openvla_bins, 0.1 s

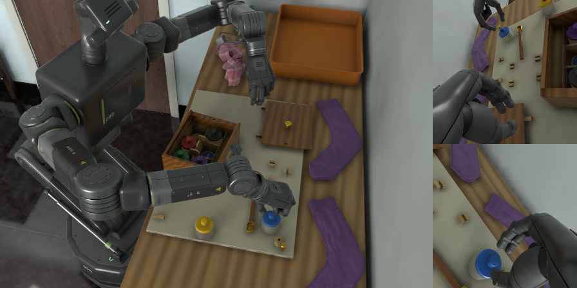R 148 172 1149, 0 66 75, 98 -16 14, 30, tips 15 24 124, 24 69 125, 6 69 125, -10 40 66, -22 39 59. L 117 -144 1346, 0 66 75, -23 -73 65, 16, tips 15 -32 124, 24 -63 125, 6 -62 125, -10 -40 66, -21 -39 59. Camera 1074, 0 -66 -75

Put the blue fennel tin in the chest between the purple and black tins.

128 128 128 128 128 128 79 128 128 128 128 128 128 128 128 128 128 128 128 128 128 128 128 128 128 128 128 128 44 128 128 128 128 128 128 128 128 128 128 128 128 128 128 128
